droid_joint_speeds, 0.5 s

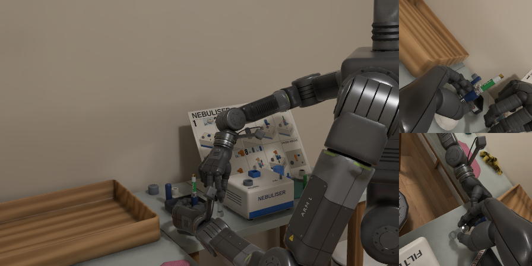R joints 70 47 -87 101 94 -49 -35, 424 -115 87, 0 -1 -100, 16 99 -1, 7, tips 15 35 124, 24 57 126, 6 56 125, -10 41 57, -22 42 51. L joints 20 20 -50 86 57 1 57, 482 -60 75, 16 -98 -10, -99 -16 0, 13, tips 15 -32 124, 25 -60 126, 7 -60 125, -10 -43 56, -22 -42 51. Torso joints 340. Base. Camera -38 1088 600, 38 -89 -25, -92 -38 -5

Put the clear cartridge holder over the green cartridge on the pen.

[0.01, 0.00, 0.01, 0.01, 0.00, -0.01, 0.01, 1.00, 0.000, 0.000, 0.000, -0.002, -0.002, -0.002, 0.000, 0.000, 0.000, 0.001, 0.003, -0.003, 0.000, 0.000, 0.000, 0.00, 0.00, 0.00, 0.00, 0.00, 0.00, 0.00, 1.00, 0.000, 0.000, 0.000, 0.000, 0.000, 0.000, 0.000, 0.000, 0.000, 0.000, 0.000, 0.000, 0.000, 0.000, 0.000, 0.000, 0.000, 0.000, 0.000]
